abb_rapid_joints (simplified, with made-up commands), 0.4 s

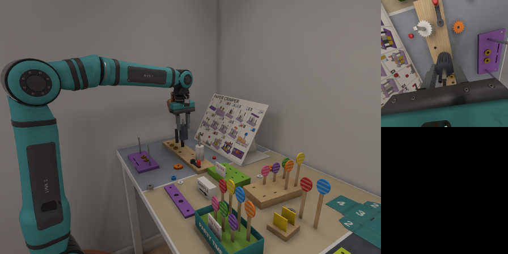R joints 4 0 99 0 81 -74, 662 -39 965, 0 0 -100, -94 34 0, 37. Base. Camera -48 -721 1281, 71 63 -31, 66 -75 -4
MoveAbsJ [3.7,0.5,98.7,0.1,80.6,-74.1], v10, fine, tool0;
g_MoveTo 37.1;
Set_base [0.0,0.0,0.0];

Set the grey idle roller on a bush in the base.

MoveAbsJ [-1.8,-4.8,102.7,0.1,82.0,-68.5], v200, fine, tool0;
g_MoveTo 29.1;
